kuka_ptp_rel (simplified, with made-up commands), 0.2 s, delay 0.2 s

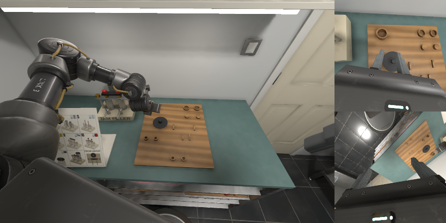R joints 150 41 -78 139 -68 58 -137, 266 -183 487, 11 16 -98, 20 96 18, 110. L joints 99 40 -121 117 -54 -44 -17, 584 284 132, 64 5 -77, 7 -100 0, 33. Torso joints 813. Base. Head 21 46. Camera 125 29 650, 64 25 -72, 36 -93 0

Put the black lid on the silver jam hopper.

R: PTP_REL {A1 0.02, A2 0.19, A3 0.01, A4 0.09, A5 -0.02, A6 0.05, A7 -0.07}
L: PTP_REL {A1 -2.47, A2 -0.80, A3 -0.19, A4 -1.39, A5 2.01, A6 -1.66, A7 -1.42}
